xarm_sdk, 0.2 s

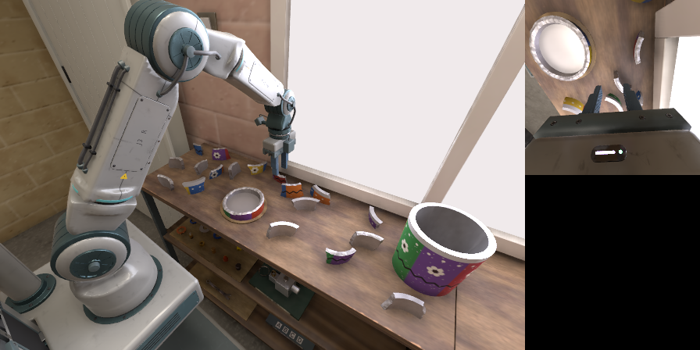R 575 -81 125, 0 -3 -100, 100 -6 0, 38. Camera 35 -432 579, 63 50 -60, 61 -80 -2
arm.set_servo_cartesian([574.7, -81.0, 125.1, 179.8, 1.8, 86.6])
arm.set_gripper_position(297)

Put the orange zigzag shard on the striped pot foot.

arm.set_servo_cartesian([584.5, -97.5, 107.0, 180.2, 2.5, 104.6])
